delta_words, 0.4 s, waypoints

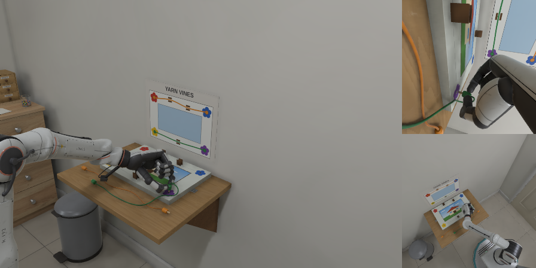R -85 638 973, 76 54 -36, 45 -3 89, 1, tips 25 49 155, 26 80 157, 9 63 89, -14 61 80, -31 59 72. Base. Camera 690, 2 39 92, 100 -4 0

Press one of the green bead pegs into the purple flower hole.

R left 7 up 1 tipnear 4 tipright 5 close 1t501504498i501497498m500500502r500499501l501499501 B500500500
